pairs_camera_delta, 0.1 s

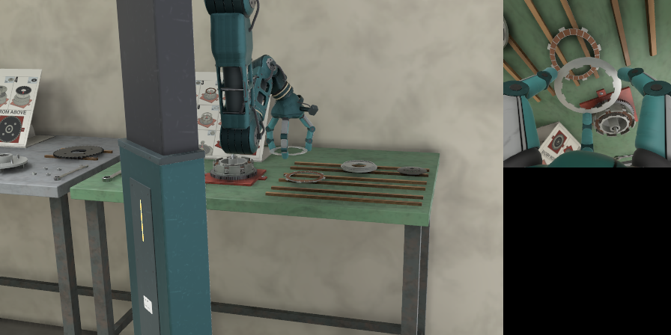R 106 -54 1944, 4 97 26, -95 11 -29, 103, tips 0 -60 153, 52 30 152, -51 30 153. Base. Camera 1404, -3 -96 -26

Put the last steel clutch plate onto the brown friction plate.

position x=-61 y=-1 z=+15 rotation rx=-0.1 ry=-8.8 rz=-1.9 grip=-15 thumb thumb_x=+0 thumb_y=+6 thumb_z=+0 index index_x=-7 index_y=-4 index_z=+0 middle middle_x=+7 middle_y=-6 middle_z=+0 | base forward=+0 left=+0 turn_left=+0.0
